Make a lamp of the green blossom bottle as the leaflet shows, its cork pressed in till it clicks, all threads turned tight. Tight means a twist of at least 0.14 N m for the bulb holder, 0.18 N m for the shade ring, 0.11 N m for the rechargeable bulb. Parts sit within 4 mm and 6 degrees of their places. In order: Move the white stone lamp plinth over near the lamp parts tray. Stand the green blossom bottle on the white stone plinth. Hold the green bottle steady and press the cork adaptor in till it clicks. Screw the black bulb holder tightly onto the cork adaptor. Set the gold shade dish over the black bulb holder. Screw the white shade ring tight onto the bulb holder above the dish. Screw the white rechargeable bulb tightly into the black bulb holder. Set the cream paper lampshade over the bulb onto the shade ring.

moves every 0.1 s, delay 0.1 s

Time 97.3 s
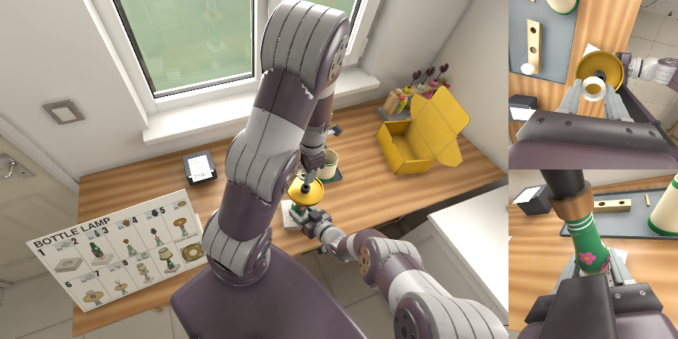C556 R539707351455547576586500551055e562617279 L539659350502600498545497411043e518541324 E550556

L504513492502483502500
L501509495501489500500
L500506497500492500500
L500504498500495500500
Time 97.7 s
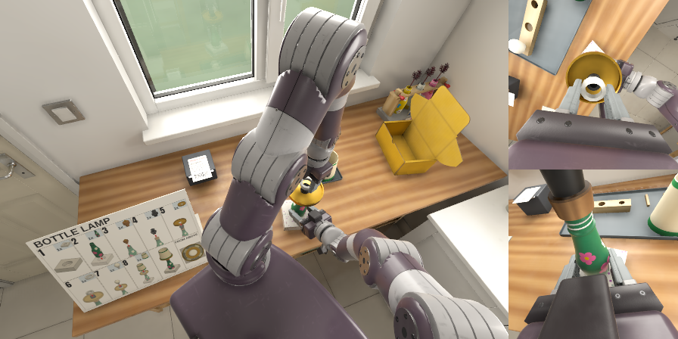C556 R539707351455547576586500550055e562617279 L540664348501600500562499421043e522543325 E550556

hold
hold
hold
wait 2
L499503497
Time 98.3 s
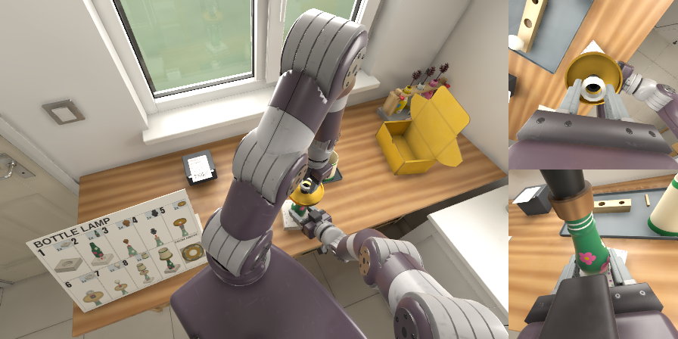C556 R539707351455547576586500550055e562617279 L540664348501600500563499422043e522544326 E550556

L499507497
L500507497
L500505498501499500500
L500503498
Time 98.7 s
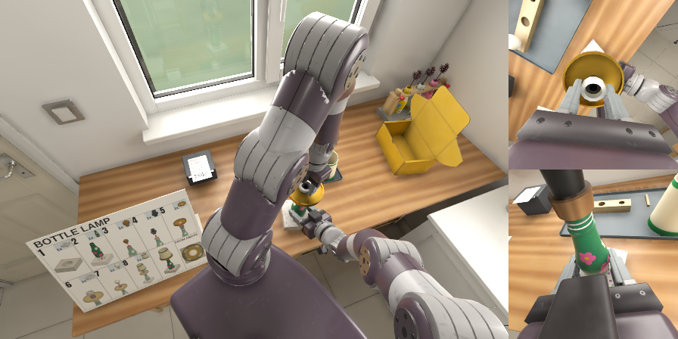C556 R539707351455547576586500551055e562617279 L540668348500600500563500423043e524545327 E550556

L500500498500500500500
hold
hold
L499502499
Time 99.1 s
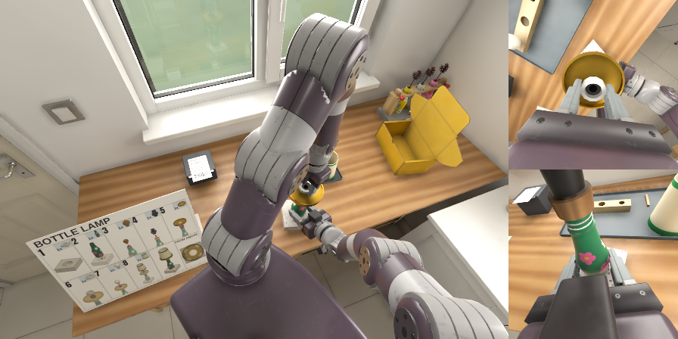C556 R539707351455547576586500551055e562617279 L540668348500600500563500423043e524546328 E550556

L499505499
L500504498
L500503498500502500500
L500501498500515500500
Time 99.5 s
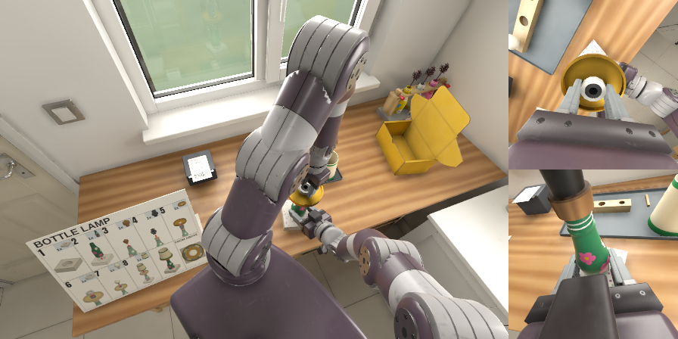C556 R539707351455547576586500551055e562617279 L540670348500600500562500422043e525547329 E550556

L500501498500530500500
L500501498500542500500
L500501498500550500500
L500501498500553500500
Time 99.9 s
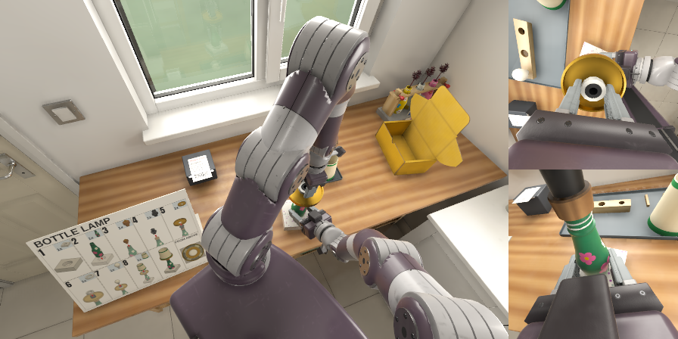C556 R539707351455546576586500550055e562617279 L540670348500600500508500400043e525547329 E550556

L499501498500554500500
L499501498500555500500
L499501498500555500500
L500501498500554501500
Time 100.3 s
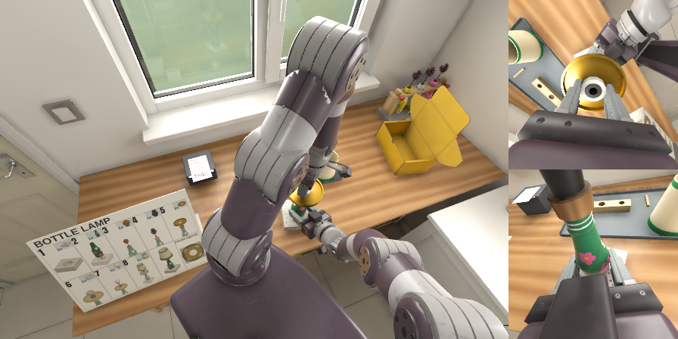C556 R539707351455546576586500550055e562617279 L540670348501600500432501426043e524547329 E550556

L500501498500554501500
L499501498500554500500
L499501498500554500500
L499501498500555501500
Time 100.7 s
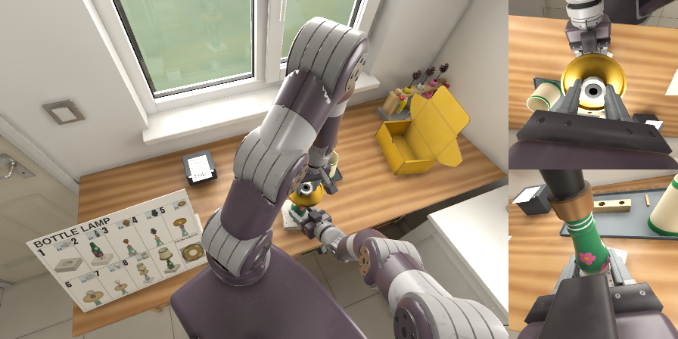C556 R539707351455547576586500551055e562617279 L540670348501600500400501499043e524547329 E550556

L499501498500555501500
L499501498500554500500
L499501498501554500500
L499501498501554500500
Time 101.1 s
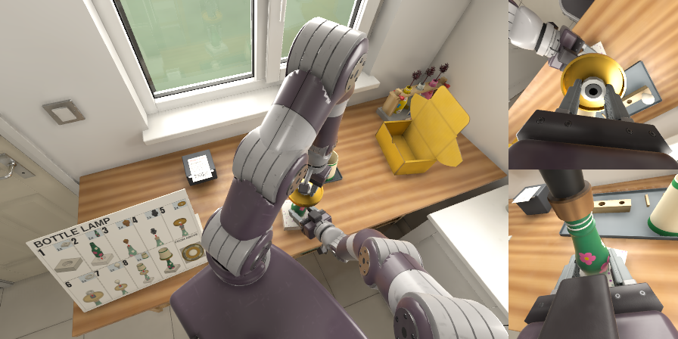C556 R539707351455547576586500551055e562617279 L540670348501600500431501573043e525547329 E550556

L499502498501554501500
L499502498501555501500
L499502498500555500500
L499501499500554500500
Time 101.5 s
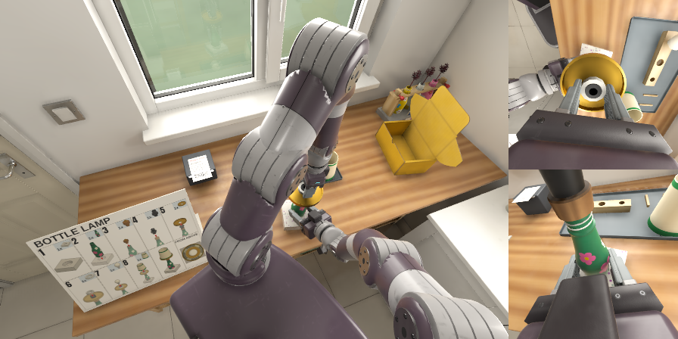C556 R539707351455547576586500551055e562617279 L540670348500600499507501600043e525548329 E550556

L498501498501554500500
L499502498501554500500
L499502498501554500500
L499502499501555500500
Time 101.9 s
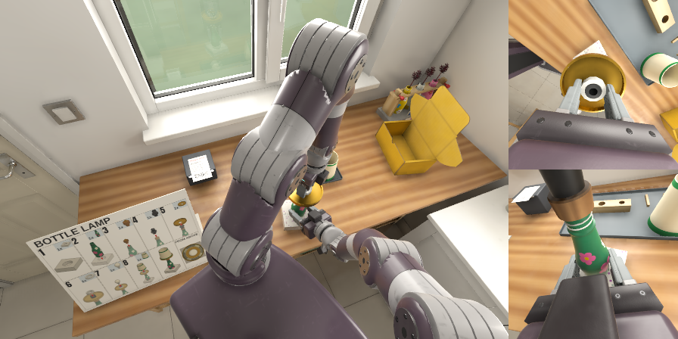C556 R539707351455547576586500551055e562617279 L540670348500600500584500555043e525548329 E550556

L499501499501555500500
L499501499501554500500
L500501499501553500500
L500501499500547500500
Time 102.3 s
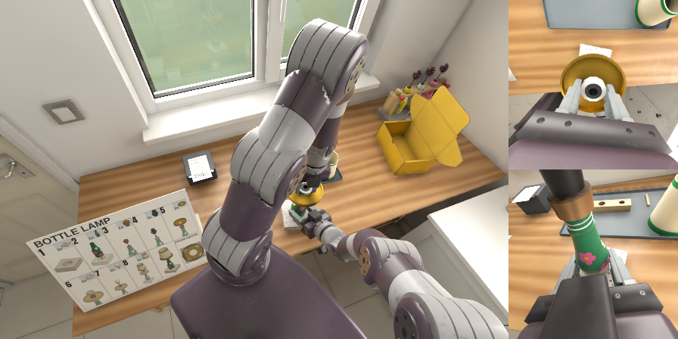C556 R539707351455547576586500551055e562617279 L540670348500600500598500478043e525548329 E550556

L499501498500537500500
L499501498501521500500
hold
hold
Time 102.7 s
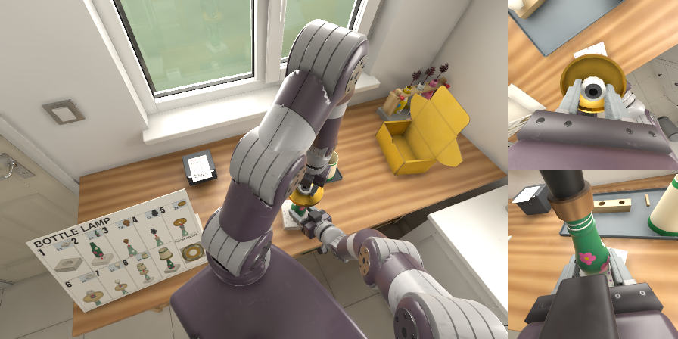C556 R539707351455547576586500550055e562617279 L540670348500600500589500454043e525548329 E550556

hold
L500499499
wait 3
L500499498500500500511
hold
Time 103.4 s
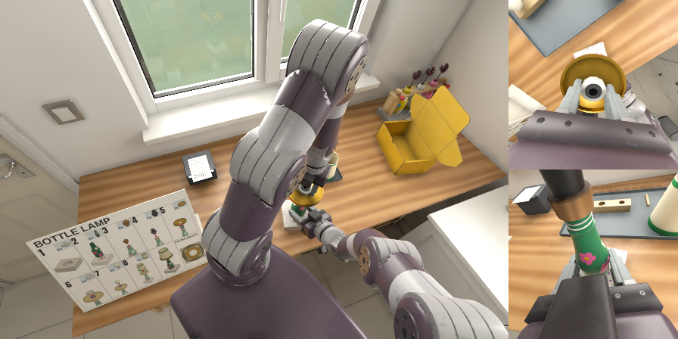C556 R539707351455547576586500550055e562617279 L540670348500600500589500454054e525548328 E550556

hold
hold
L499500499500495500500
L499500499500481500500
L500500498500467500500
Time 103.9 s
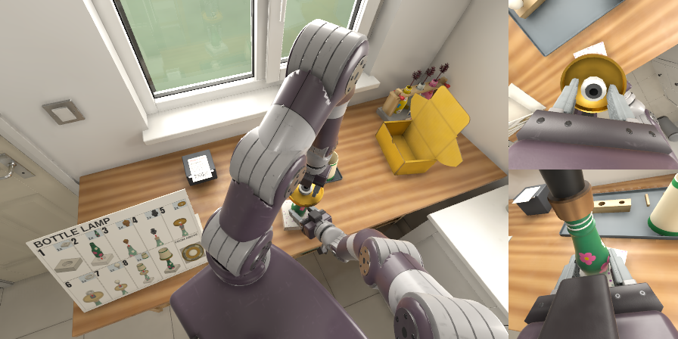C556 R539707351455547576586500550055e562617279 L540671348500600500592500460054e525548329 E550556

L500500498500455500500
L500499499500449500500
L500498499500447500500
L500498499500446500500
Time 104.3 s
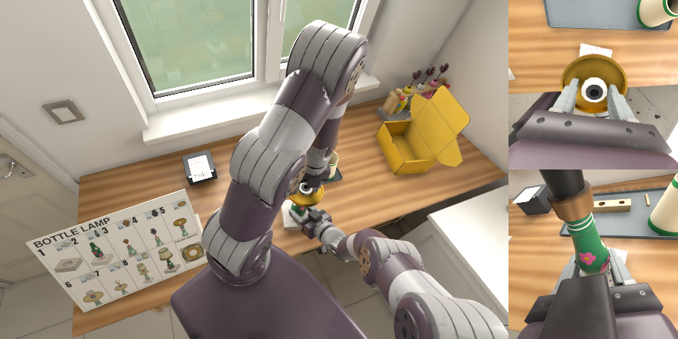C556 R539707351455547576586500551055e562617279 L540671348500600500596500528054e524548329 E550556

L500499499500446500500
L500499499500446500500
L500499499500446500500
L500498498500446500500
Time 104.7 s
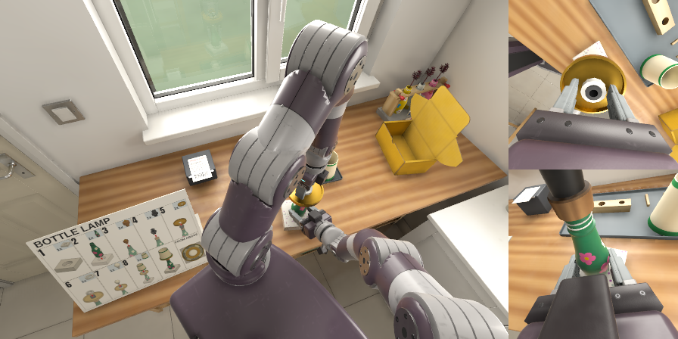C556 R539707351455547576586500551055e562617279 L540671348500600500544500590054e524548329 E550556

L500498498500447500500
L500499498500447500500
L500499499500446500500
L500499499499446500500
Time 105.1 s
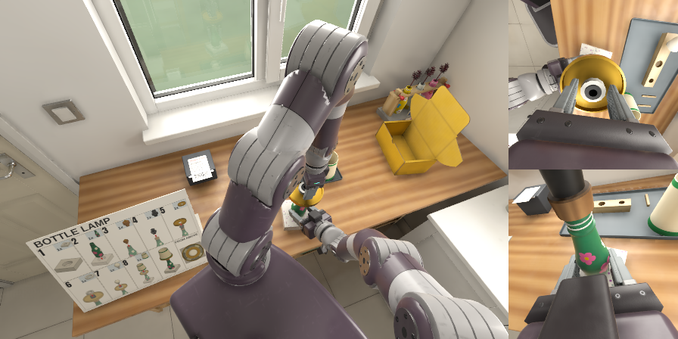C556 R539707351455547576586500550055e562617279 L540670348500600500464500593054e524548328 E550556

L500499498499446500500
L500500498500446500500
L500499498500446500500
L500499498500446500500
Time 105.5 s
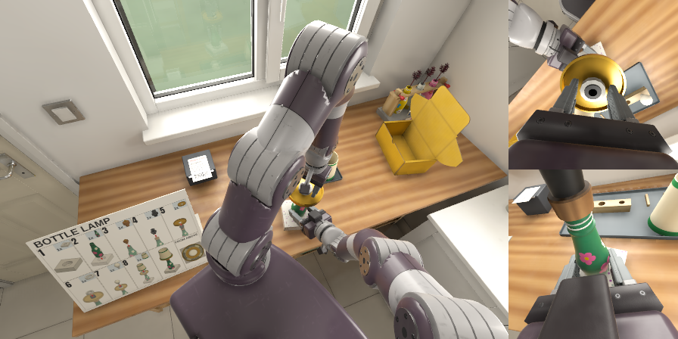C556 R539707351455547576586500551055e562617279 L540671348500600500407500537054e524548328 E550556

L500499499500447500500
L500499499500447499500
L500499498500446499500
L499499498500446500500
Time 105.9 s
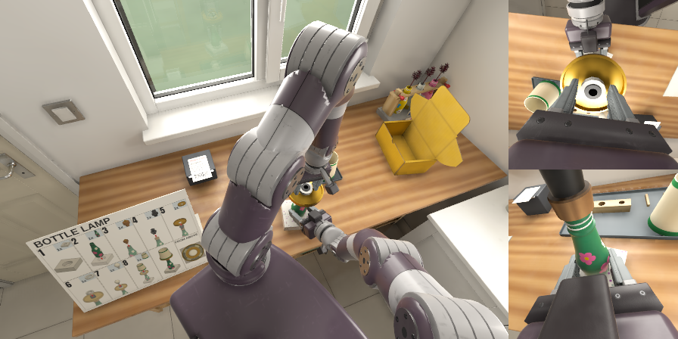C556 R539707351455547576586500551055e562617279 L540671348500600500415500448054e524548328 E550556

L499499499500446500500
L500499499500447500500
L500499498500447500500
L500499498500446500500
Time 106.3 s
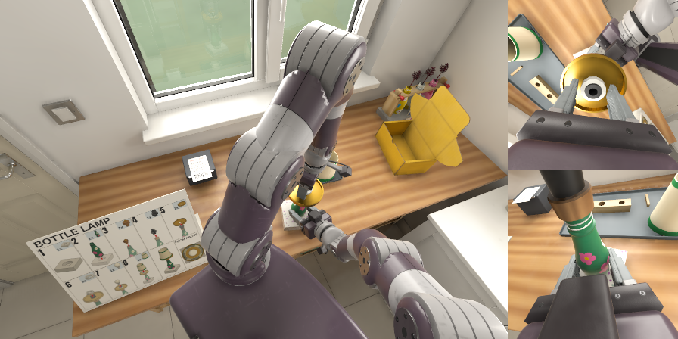C556 R539707351455547576586500551055e562617279 L540671348500600500470500404054e524548328 E550556

L500499498500446500500
L500499498500449500500
L500499499500457500500
L500499499500469500500
